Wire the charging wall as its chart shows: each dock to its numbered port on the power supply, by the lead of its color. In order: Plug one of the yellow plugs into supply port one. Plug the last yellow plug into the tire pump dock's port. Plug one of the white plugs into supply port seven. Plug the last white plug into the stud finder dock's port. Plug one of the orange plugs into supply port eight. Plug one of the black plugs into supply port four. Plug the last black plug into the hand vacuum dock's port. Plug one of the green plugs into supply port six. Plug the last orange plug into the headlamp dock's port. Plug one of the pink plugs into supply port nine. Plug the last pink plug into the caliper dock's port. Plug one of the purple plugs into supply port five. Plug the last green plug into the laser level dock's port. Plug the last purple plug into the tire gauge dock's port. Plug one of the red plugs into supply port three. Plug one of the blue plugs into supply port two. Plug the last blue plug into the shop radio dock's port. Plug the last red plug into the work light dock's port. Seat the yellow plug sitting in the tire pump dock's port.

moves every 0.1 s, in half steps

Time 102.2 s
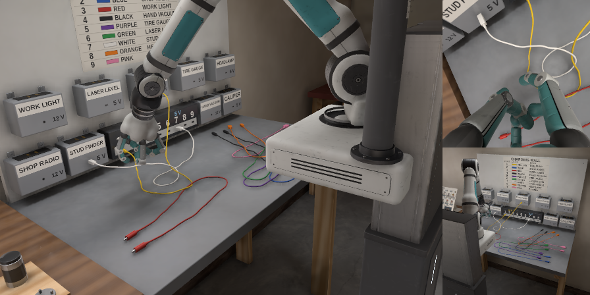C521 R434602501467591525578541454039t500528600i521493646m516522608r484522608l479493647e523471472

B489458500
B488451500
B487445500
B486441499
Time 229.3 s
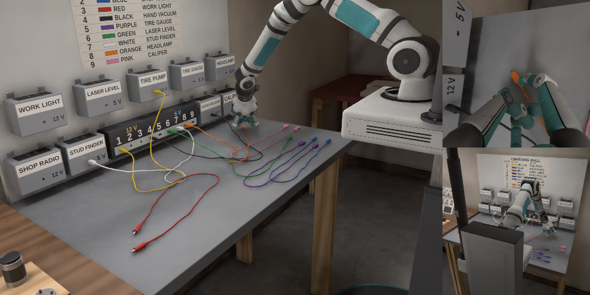C521 R520621636500584554501554416039t500528599i519494647m516522609r484522608l481494647e573494556

hold
hold
R503516511
R503532522499502502500
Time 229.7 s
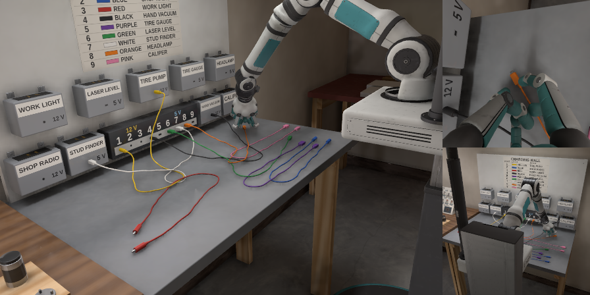C521 R520624638500584554500554416039t500528600i519494647m516522609r484522608l481494647e572496557

R503536518
R502530507
R502516501
hold
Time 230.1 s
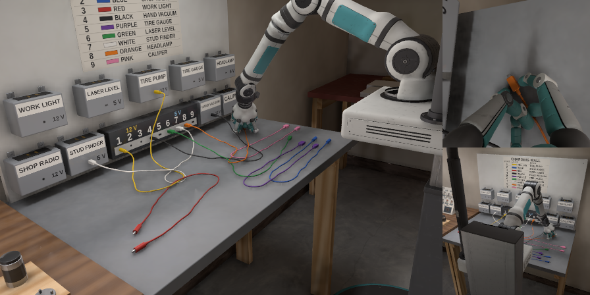C521 R520630640500584554499554416039t500528599i519494647m516522609r484522608l481494647e571501560

hold
hold
Ri494502500l506502500
Ri492503498l508502498
Ri492503497l508502498
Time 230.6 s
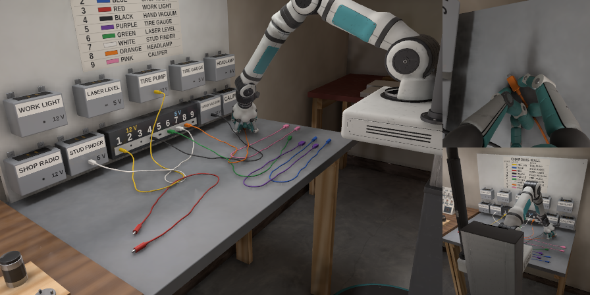C521 R520629640500584554500554416039t500528600i516495647m516522609r484522608l484495647e571501560

Ri490503496l510503496
Ri490503495l510503496
Ri490502495l510503495
Rl509502495
